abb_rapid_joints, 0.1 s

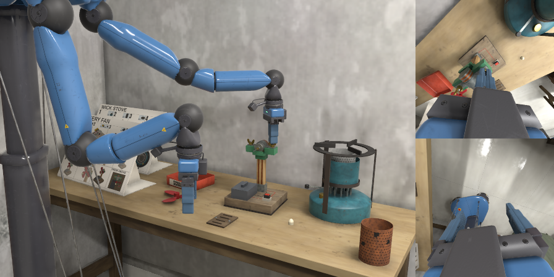R joints 12 5 110 0 -115 -12, 444 -293 210, 0 0 -100, 0 -100 0, 94. L joints 4 52 39 1 -90 10, 711 260 244, 2 -2 -100, 26 -97 2, 2. Torso joints 845. Base. Camera 541 -1464 666, -4 97 -24, 100 4 0
T_ROB_R: MoveAbsJ [12.0,5.0,110.3,0.0,-115.2,-12.0], vmax, fine, tool0;
T_ROB_R: g_MoveTo 94.0;
T_ROB_L: MoveAbsJ [4.5,52.2,39.3,1.2,-90.2,10.4], vmax, fine, tool0;
T_ROB_L: g_MoveTo 2.3;
Set_torso [845.0];
Set_base [0.0,0.0,0.0];

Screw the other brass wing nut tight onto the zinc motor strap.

T_ROB_R: MoveAbsJ [12.0,5.1,110.2,0.0,-115.2,-12.0], vmax, fine, tool0;
T_ROB_L: MoveAbsJ [4.5,52.4,38.7,1.1,-89.6,-18.7], vmax, fine, tool0;
T_ROB_L: g_MoveTo 0.3;
Set_base [-0.1,0.1,0.0];
